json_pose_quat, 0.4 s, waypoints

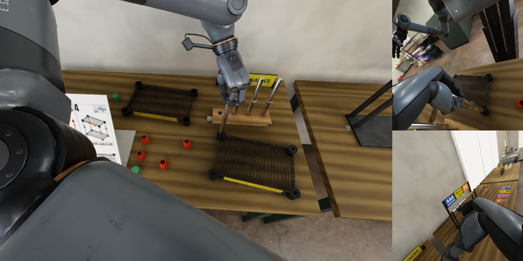R 467 -345 411, 59 61 -53, 72 -70 0, 96, tips 17 -13 122, 29 106 123, 6 107 125, -18 107 121. L 476 121 239, 3 0 -100, 49 87 2, 1, tips 17 -37 122, 24 -48 122, 6 -60 125, -14 -42 57. Base. Camera 111 33 644, 47 25 -85, 47 -88 0
{"right": {"position": [0.467, -0.345, 0.411], "rotation": [0.187, -0.806, -0.342, -0.445], "gripper": 0.096, "thumb": [0.017, -0.013, 0.122], "index": [0.029, 0.106, 0.123], "middle": [0.006, 0.107, 0.125], "ring": [-0.018, 0.107, 0.121]}, "left": {"position": [0.476, 0.121, 0.239], "rotation": [0.015, 0.253, 0.967, 0.004], "gripper": 0.001, "thumb": [0.017, -0.037, 0.122], "index": [0.024, -0.048, 0.122], "middle": [0.006, -0.060, 0.125], "ring": [-0.014, -0.042, 0.057]}, "base": [0.000, 0.000, 0.000]}

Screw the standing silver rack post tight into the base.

{"right": {"position": [0.466, -0.345, 0.410], "rotation": [0.190, -0.802, -0.348, -0.446]}, "left": {"position": [0.475, 0.122, 0.238], "rotation": [0.008, 0.643, 0.766, 0.010], "gripper": 0.000, "thumb": [0.019, -0.058, 0.114], "index": [0.023, -0.042, 0.119], "middle": [0.006, -0.045, 0.118], "ring": [-0.014, -0.043, 0.057]}, "base": [0.000, 0.000, 0.001]}
